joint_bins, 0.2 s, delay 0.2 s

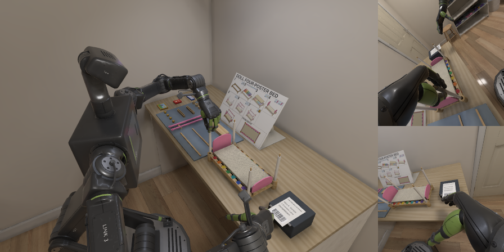R joints 54 78 -55 99 -57 56 -164, 448 -287 180, -25 71 -66, 97 18 -18, 96, tips 15 -12 123, 21 106 124, 4 106 125, -13 107 122, -28 104 102. L joints 67 60 -54 121 92 -70 -5, 409 157 202, 2 -4 -100, -46 89 -4, 5, tips 15 -36 124, 23 -55 125, 6 -56 125, -10 -40 63, -21 -39 58. Torso joints 346. Base. Camera 271 -718 839, 4 82 -57, 99 -10 -7

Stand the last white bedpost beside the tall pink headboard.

128 128 128 128 128 128 128 255 128 128 128 128 128 128 128 128 128 128 128 128 128 128 128 127 128 128 128 128 129 127 0 128 128 128 128 128 128 128 128 128 128 128 128 128 128 128 128 128 128 128
